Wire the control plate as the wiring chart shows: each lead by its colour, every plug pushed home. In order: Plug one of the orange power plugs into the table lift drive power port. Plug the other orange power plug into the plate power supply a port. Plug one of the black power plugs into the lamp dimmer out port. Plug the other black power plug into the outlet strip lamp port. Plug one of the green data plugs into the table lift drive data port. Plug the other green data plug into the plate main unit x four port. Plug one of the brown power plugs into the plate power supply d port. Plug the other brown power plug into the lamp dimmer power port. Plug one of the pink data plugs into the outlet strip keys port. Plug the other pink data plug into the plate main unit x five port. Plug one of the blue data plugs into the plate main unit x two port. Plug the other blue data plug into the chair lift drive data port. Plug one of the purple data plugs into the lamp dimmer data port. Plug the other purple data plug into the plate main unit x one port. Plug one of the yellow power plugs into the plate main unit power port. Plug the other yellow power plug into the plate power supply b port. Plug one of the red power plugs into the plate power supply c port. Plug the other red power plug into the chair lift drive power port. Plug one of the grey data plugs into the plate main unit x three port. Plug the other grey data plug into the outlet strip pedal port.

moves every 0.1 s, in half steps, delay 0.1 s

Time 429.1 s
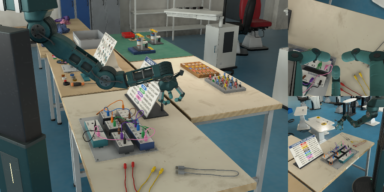C522 R541666639525593525510523403028t500478637i519511637m481511636e463626611

hold
hold
hold
hold
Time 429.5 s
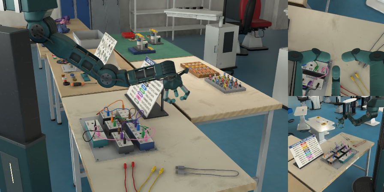C522 R545662635529592526507526404028t500478637i519511637m481511636e465623608

hold
R500504500
R500512500e500512500
R498526500e500528500
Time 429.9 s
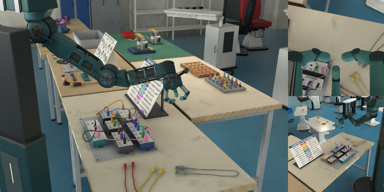C522 R545663635529592526507525404028t500478637i519511637m481511636e465623609

R498540500e500540500
R500550500e500542500
R502550500e500542500
R500546500e500542500
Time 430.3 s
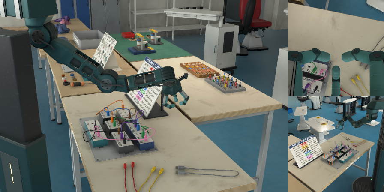C522 R545671635529592526507525403028t500478637i519511637m481511636e464630608

R500540500e500542500
R500540500e500542500
R500540500e500542500
R500540500e500542500
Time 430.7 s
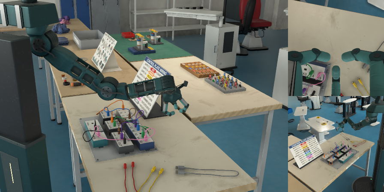C522 R545680635529592526507525403028t500478637i519511637m481511636e464639609

R500542500e500542500
R500542500e500542500
R500542500e500542500
R498542500e500544500
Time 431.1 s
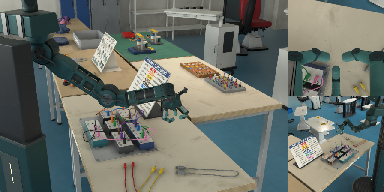C522 R545689635529592526507525403028t500478637i519511637m481511636e464648608

R498538502e500542500
R500530502e502540500
R500518500e502526500
Re502510500
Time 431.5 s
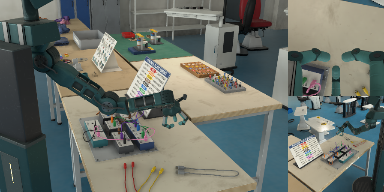C522 R545697635529592526507525404028t500478637i519511637m481511636e465657609

hold
R500500500
hold
hold
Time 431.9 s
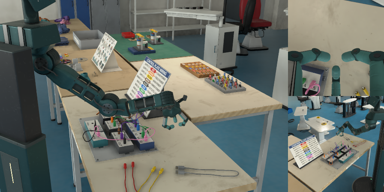C522 R545697635529592526507525404028t500478637i519511637m481511636e465658608

R489512479504502503500
R478524454509506507500
R467536432513510510500
R457542419516514512500
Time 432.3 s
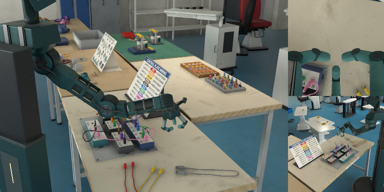C522 R543700631527592528504528404028t500478637i519511637m481511636e463660606

R448548406518516514500
R443552398520518514500
R437556397520520514500
R435554399518522514500
